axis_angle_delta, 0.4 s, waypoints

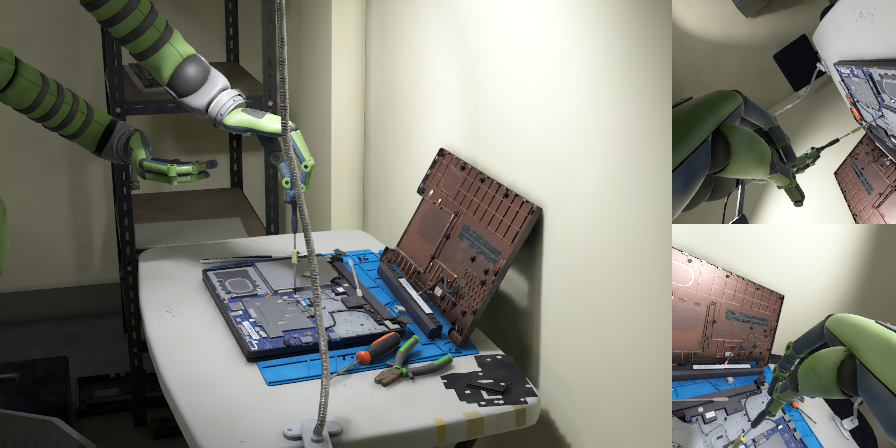R 646 -337 193, 26 -24 -93, 69 -62 36, 1, tips 17 33 147, 24 48 142, 6 50 141. L 532 -168 200, 90 -43 0, 43 90 1, 26, tips 15 -20 147, 23 -62 144, 7 -62 144. Camera 354 -1687 597, 25 92 -31, 97 -26 0

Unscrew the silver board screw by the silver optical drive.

right position: -0.2 -0.2 -0.5; rotation: 0.01 0.01 1.00 21.1; gripper: 0.0; thumb: 0.0 1.4 -0.1; index: -0.3 -1.0 -0.5; middle: 0.0 -0.7 -0.3
left position: 0.0 0.0 0.0; gripper: 2.7; thumb: 0.0 0.1 0.0; index: 0.0 0.0 0.0; middle: 0.0 0.0 0.0
